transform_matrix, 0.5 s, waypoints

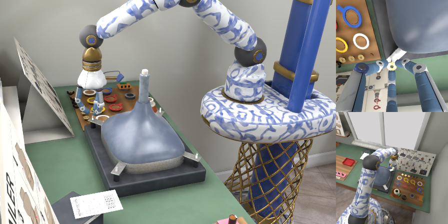R 610 -62 104, 0 0 -100, 64 77 0, 19, tips 0 -19 146, 15 8 146, -15 8 146. Base. Camera 868 1086 711, -38 -81 -46, -92 39 8
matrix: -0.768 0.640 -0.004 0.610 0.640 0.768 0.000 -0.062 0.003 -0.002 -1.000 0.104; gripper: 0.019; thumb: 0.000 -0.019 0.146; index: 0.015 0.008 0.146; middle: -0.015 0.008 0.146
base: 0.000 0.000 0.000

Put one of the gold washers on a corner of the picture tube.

matrix: -0.768 0.640 -0.003 0.610 0.640 0.768 0.001 -0.060 0.003 -0.001 -1.000 0.094; gripper: 0.004; thumb: 0.000 -0.015 0.145; index: 0.009 0.005 0.144; middle: -0.010 0.007 0.144
